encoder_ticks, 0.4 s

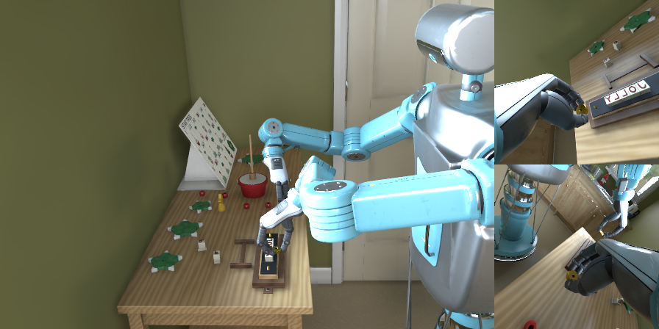R joints 45 40 -21 82 84 -102 -76, 475 -291 97, 0 0 -100, -13 99 0, 18, tips 15 28 124, 24 60 125, 6 62 126. L joints 90 4 -100 96 47 -94 112, 483 -24 104, 0 0 -100, -95 -30 0, 18, tips 15 -29 124, 23 -63 125, 7 -62 125. Torso joints 299. Base. Camera 434 915 729, 11 -92 -38, -99 -9 -7
2564,2502,1806,2987,3008,889,1187,18,15,28,124,24,60,125,6,62,126,3071,2095,905,3138,2582,980,3328,18,15,-29,124,23,-63,125,7,-62,125,299,0,0,2048

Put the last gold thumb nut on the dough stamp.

2701,2420,1637,2878,3035,867,1073,3,16,41,121,23,55,124,6,55,123,3055,2043,918,3037,2598,935,3381,3,17,-42,121,22,-54,123,7,-58,124,299,0,0,2048
